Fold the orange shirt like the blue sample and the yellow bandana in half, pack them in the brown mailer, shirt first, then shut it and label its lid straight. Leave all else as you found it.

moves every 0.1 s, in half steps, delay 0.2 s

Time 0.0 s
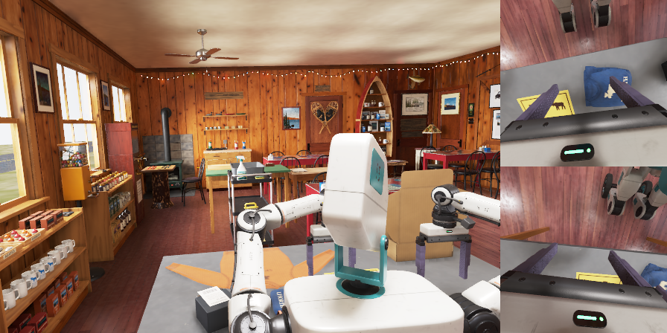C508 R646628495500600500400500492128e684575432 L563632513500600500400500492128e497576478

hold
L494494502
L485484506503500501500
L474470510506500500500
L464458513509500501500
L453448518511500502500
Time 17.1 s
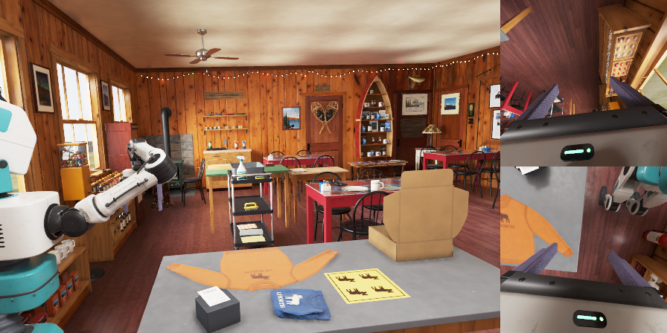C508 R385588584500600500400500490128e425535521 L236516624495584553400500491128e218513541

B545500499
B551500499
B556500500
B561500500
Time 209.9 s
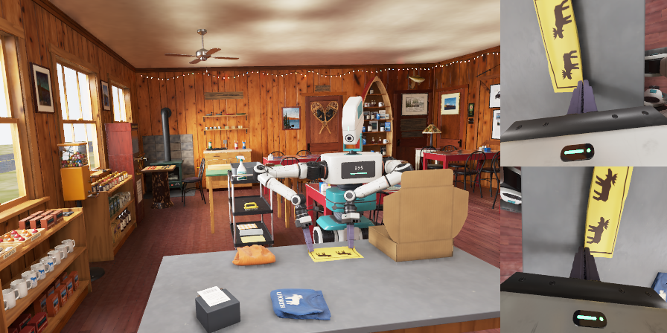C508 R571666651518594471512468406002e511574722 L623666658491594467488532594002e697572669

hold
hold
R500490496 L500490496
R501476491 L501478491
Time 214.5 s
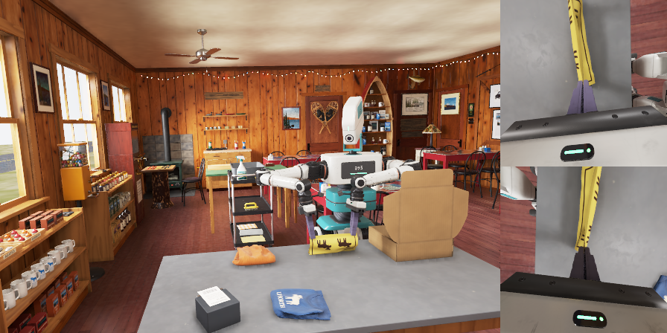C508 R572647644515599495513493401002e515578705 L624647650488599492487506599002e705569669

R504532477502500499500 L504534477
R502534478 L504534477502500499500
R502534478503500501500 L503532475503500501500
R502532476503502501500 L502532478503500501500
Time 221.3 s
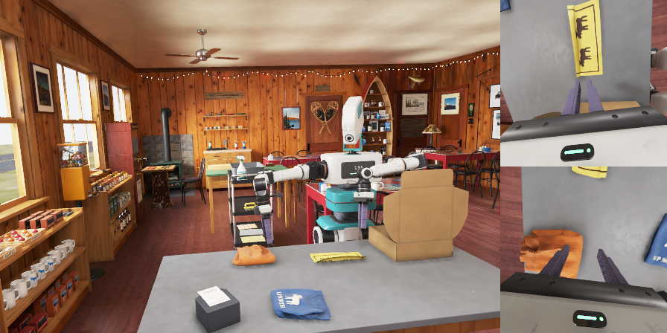C508 R514639622510599498513496401070e518578698 L632633639489597478487521597016e712558670

R454500498504500505500e512488481 L502484510
R468500499e510494486 L503490507
R483500500 L501494504502500499500
hold
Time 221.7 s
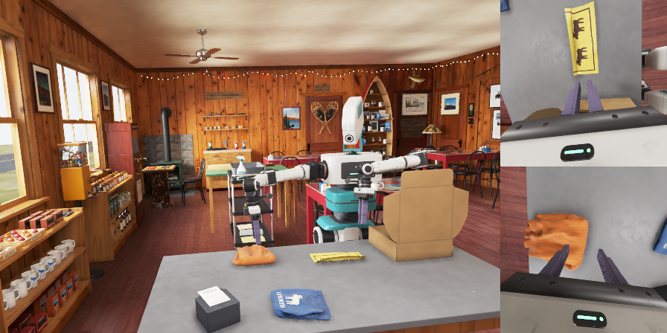C508 R502639622508600501513500401070e521577692 L633629642488597480487518598016e714556671

hold
hold
R500502500501500502478 L513498506501500502519
R500506500 L528494511
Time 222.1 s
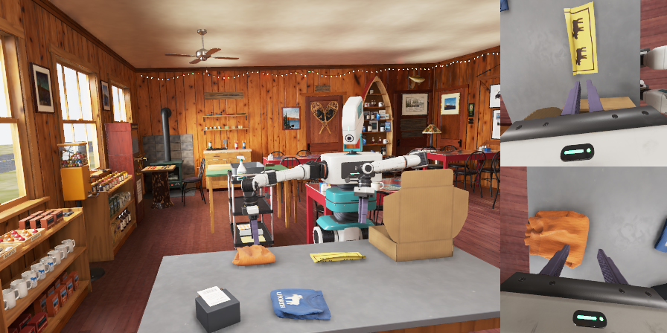C508 R501639622508600501513500401070e522576691 L633628643489598481487518598016e714556671

R502508499 L547488516501500504500
R500512500501500502500 L560484522502500506500
R498514501 L572480526503500507500
R498516501500502504500 L580478530504502509500
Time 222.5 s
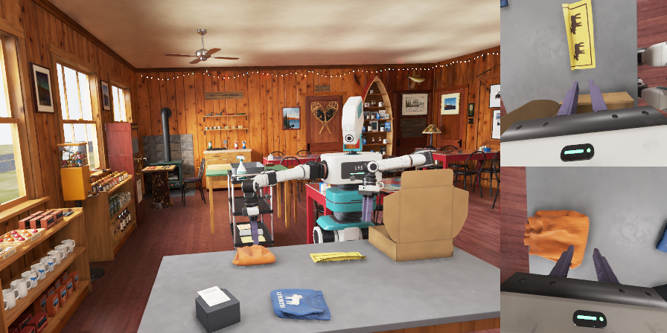C508 R501641622507600502513501401048e522577691 L640627645486597482487517598034e721555672

R498516501500502504500 L585478532504502509500
R498516501501500504500 L586478534503502507500
R498516501 L585476532503500507500
R498516501501500502500 L585478532505500507500e587504565
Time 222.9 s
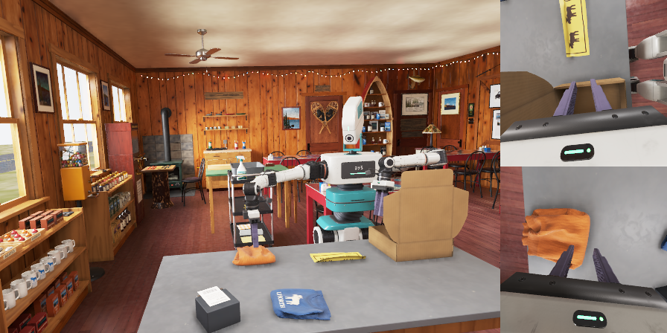C508 R500644622504600502512501401048e521578692 L658622652479596483487514598035e743556679

R498516501499500503500 L585478532505502507500e583508573
R498516501500500504500 L585476532503502507500e577514580
R498516501 L587476531503502507500e571518586
R499516498501500502500 L587478531505502507500e565518591
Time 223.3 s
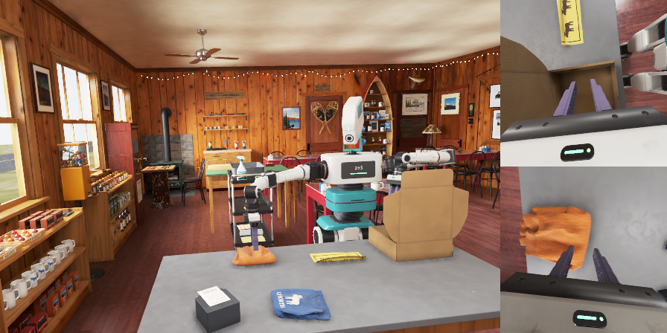C508 R500648622502600502512502401048e522579692 L677616659473595485487512598035e763557694

R500516500 L586482529505500509500
R498516501501500502500 L588486524504500509500
R498516501 L589492520502502510500
R500516500 L590496517502502512500
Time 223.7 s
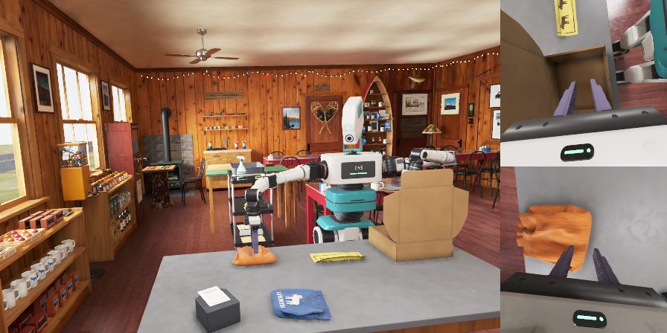C508 R500651622501600503512503401048e522580692 L696612666466593487487509599035e778562714

R500516500 L591498515502500512500
R498516501501500502500 L591498515504500511500
R500518500 L592496516504500511500
R500518500 L591496515502500510500
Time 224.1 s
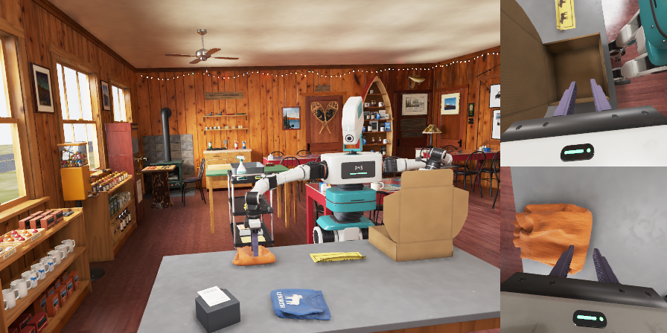C508 R499655622500600503512503401048e522581692 L716611669457590488487506599035e785569736

R500516500 L591498515502500510500
R498516501 L589498515502502512500
R500516500 L589498515502502512500
R500516500 L589498515502500510500
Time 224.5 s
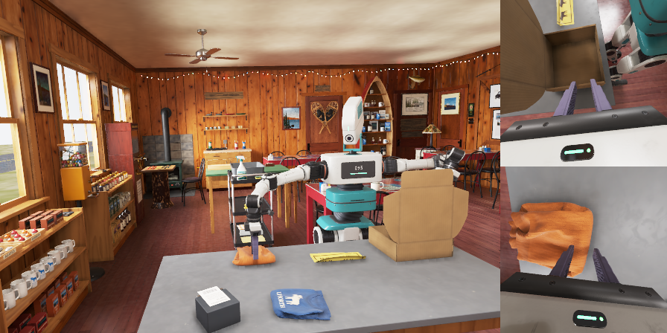C508 R499659622499600504512504401048e522582691 L737610673449585490486503599035e786572749

R501514497 L582498514502500510500
R501512497 L569498512501500508500
R500510500 L552498508502500506500
R498506501 L536498505501500504500
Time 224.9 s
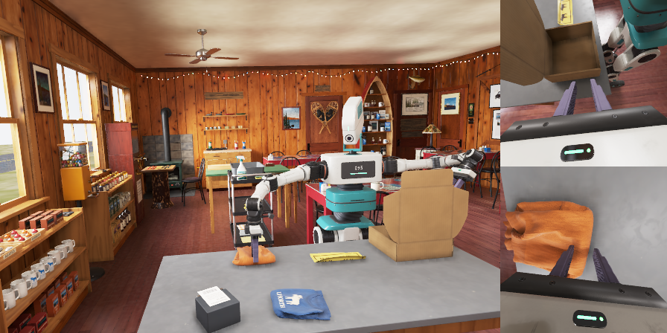C508 R499662622499600504512504401048e523583691 L756609676441580491487501599035e785573754

R498502501 L518500502
hold
hold
hold
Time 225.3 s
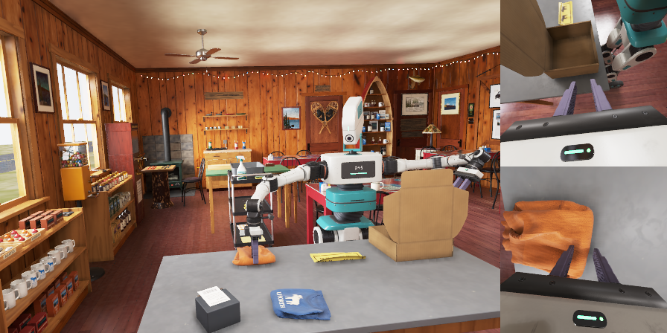C508 R499663622499600504512504401048e523584690 L762609677439578492487500599035e785573754

hold
R500502500
R500504500
hold
R500502500
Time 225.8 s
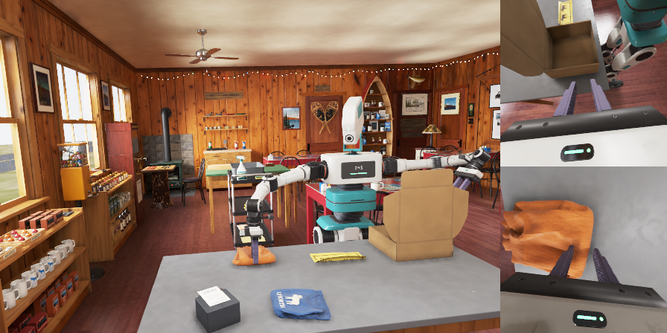C508 R499663622499600503512504401048e523584690 L762609677439579492487500599035e785573754

R500502500
R500504500
hold
R500502500
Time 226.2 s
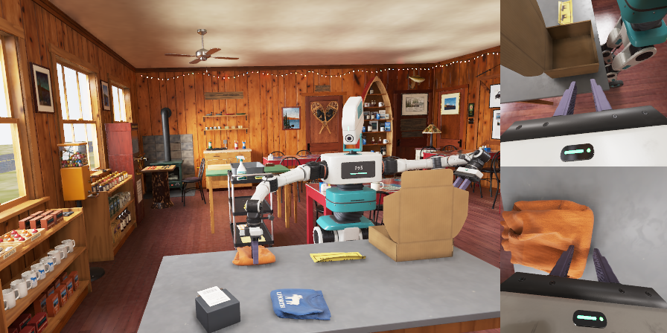C508 R499664622499600503512504401048e523584690 L762609677439579492487500599035e785573754

R500504500
hold
hold
R500502500
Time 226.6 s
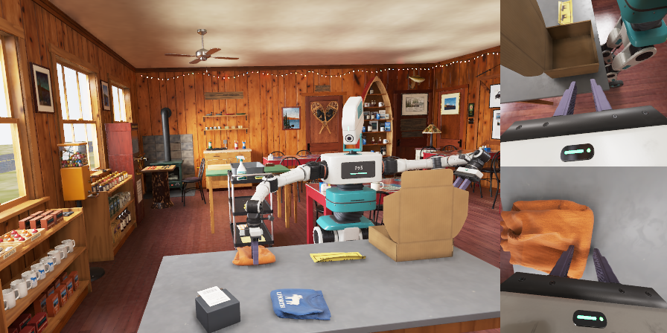C508 R499665622499600504512504401048e523584690 L762609677439579492487500599035e785573754

hold
R500502500
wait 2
R500502500500500500460
R500502500500500500460
R500500500500500500460
R500500500500500500461
R501500497 L501500502
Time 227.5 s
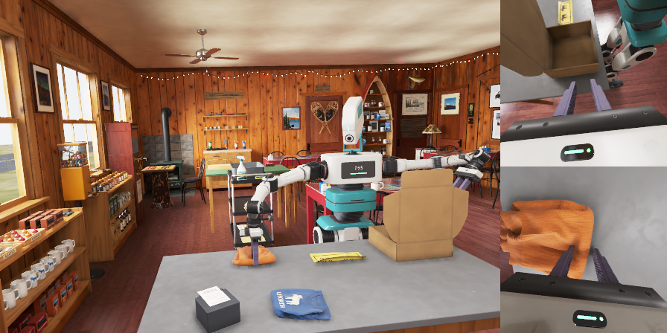C508 R499665622499600504512504401039e523585690 L762609677439579492487500599035e785573754

R501504497
L500500500
R498504501 L499500498
R500504500
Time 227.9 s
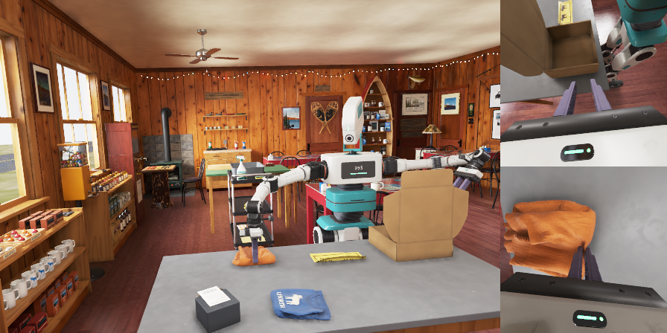C508 R499665622499600504512504401007e523585690 L762609677439579492487500599035e785573754

R500504500
hold
R499506503
R498506507
R496504512
R497504514
